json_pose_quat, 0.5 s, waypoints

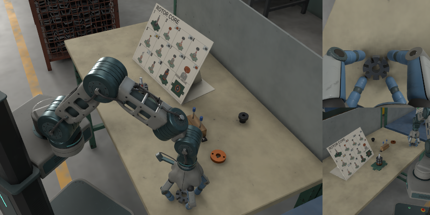R 126 -546 17, 0 0 -100, 77 -63 0, 70, tips 0 -45 157, 45 0 158, 0 45 157, -44 0 157. Base. Camera -470 -880 1024, 60 43 -67, 58 -81 0
{"arm": {"position": [0.126, -0.546, 0.017], "rotation": [0.002, -0.904, -0.428, -0.001], "gripper": 0.070, "thumb": [0.000, -0.045, 0.157], "index": [0.045, 0.000, 0.158], "middle": [0.000, 0.045, 0.157], "ring": [-0.044, 0.000, 0.157]}, "base": [0.000, 0.000, 0.000]}

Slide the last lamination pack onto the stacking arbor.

{"arm": {"position": [0.125, -0.546, 0.015], "rotation": [0.002, -0.904, -0.428, 0.000], "gripper": 0.039, "thumb": [0.000, -0.026, 0.153], "index": [0.020, 0.000, 0.150], "middle": [0.000, 0.021, 0.150], "ring": [-0.021, 0.000, 0.150]}, "base": [0.000, 0.000, -0.001]}
